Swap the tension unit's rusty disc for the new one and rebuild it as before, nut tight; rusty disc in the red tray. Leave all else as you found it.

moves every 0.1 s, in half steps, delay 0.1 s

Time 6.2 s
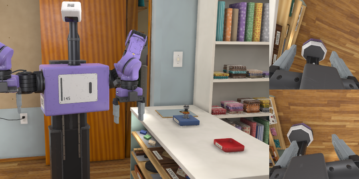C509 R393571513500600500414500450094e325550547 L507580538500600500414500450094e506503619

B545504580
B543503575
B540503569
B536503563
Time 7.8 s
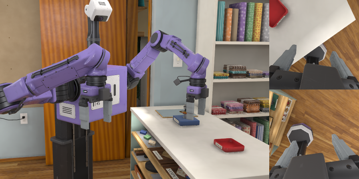C509 R468570490500600500440500420094e392550495 L563580557500600500440500420094e531503631

L501500535500518500495
L505498568500536500500
L508498596500552500496
L512498620500566500500
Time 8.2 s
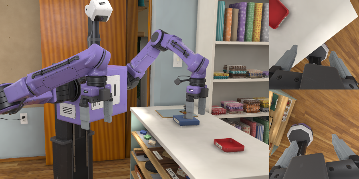C509 R468570490500600500440500420094e392550495 L564580565500600500429500430086e532500639

L512500637500574500496e529488637
L512500643501578501500e528500647
L512500646501578501496e525514653
L512500646501580501500e518526654
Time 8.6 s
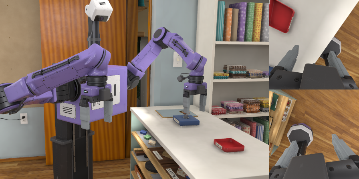C509 R468570490500600500440500420094e392550495 L566580584500600499409500459078e537499661

L514500647501580501497e512540657
L514500647503580500500e506554657
L512500649503580500496e506580660
L511500647503580500500e509618663
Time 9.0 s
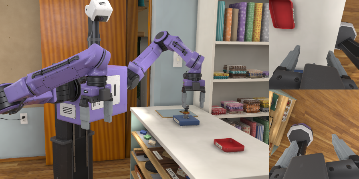C509 R468570490500600500440500420094e392550495 L569580607500600499400500501071e539507686

L511500647501580501496e511658658
L514502647501580501500e505694644
L515502646501578499496e497718616
L515502646501580499500e487728583
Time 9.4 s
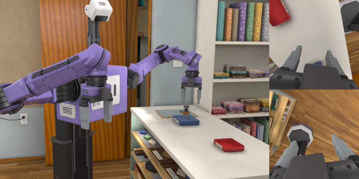C509 R468570490500600500440500420094e392550495 L571580632499600499412500548063e540534710

L515502643501578499496e470704558
L516502636503574497500e457658539
L516504630503568497500e446596534
L516502627504566499497e435546542
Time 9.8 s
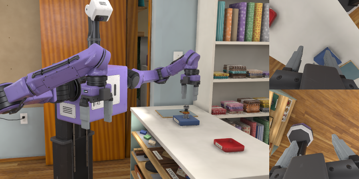C509 R468570490500600500440500420094e392550495 L572580651499600498435501576059e535563718

L515500632504568499500e425516546
L514502639503574500495e421502548
L514508644503586500500e414504546
L514524639503598500494e422514535
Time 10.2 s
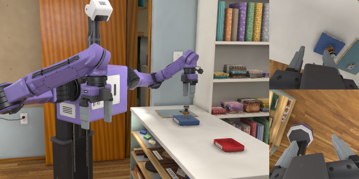C509 R468570490500600500440500420094e392550495 L575581674500600499473501596051e523566726

L511544619503612500500e432532522
L508560591503612500497e446548511
L504562558501596499500e463552500
L503552531501570499500
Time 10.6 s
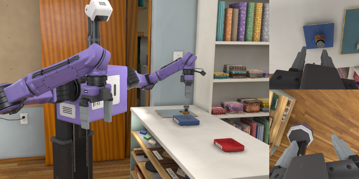C509 R468570490500600500440500420094e392550495 L577587689500600500524501597042e513572728

L500532511
L500516503
L500506500501506501500
hold
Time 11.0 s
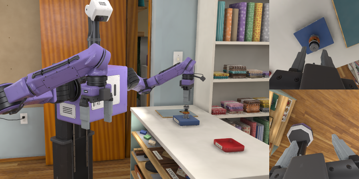C509 R468570490500600500440500420094e392550495 L577592691500600500546500589042e512576728

hold
L499508501500500500500
L494516503
L494524503e487518499
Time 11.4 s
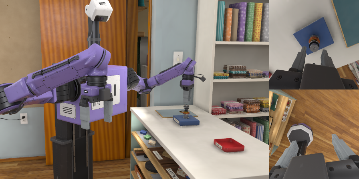C509 R468570490500600500440500420094e392550495 L577593691500600500547500588042e512576728

L497528503e489518497
L499530501e489516497
L500528500e489518497
L499520499e494510497
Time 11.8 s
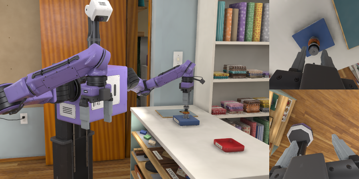C509 R468570490500600500440500420094e392550495 L576598692500600500547500588042e510579727

hold
hold
L500500500500500500474
hold
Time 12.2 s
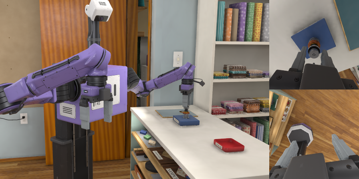C509 R468570490500600500440500420094e392550495 L576599691500600500547500588042e509580727

hold
hold
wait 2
L499500501500450500500e487468516
L500500500500402500500e483436525
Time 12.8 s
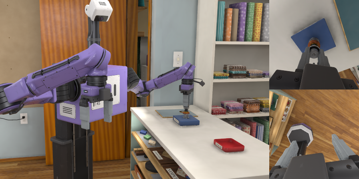C509 R468570490500600500440500420094e392550495 L576599691500600500546500589025e509579727

L500500500500360500500
L500500500500344500500
L500500500500338500500
L501500501501336501500
